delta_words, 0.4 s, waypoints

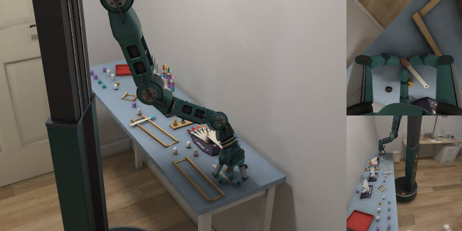R 203 1085 1370, 0 100 -1, -76 1 65, 25, tips 0 -21 137, 18 10 136, -18 10 136. Base. Camera 1870, 0 50 86, 100 1 0

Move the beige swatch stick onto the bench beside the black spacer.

R left 15 up 21 away 31 ccw 6 close 4t500502499i499500500m501499500 B500500500
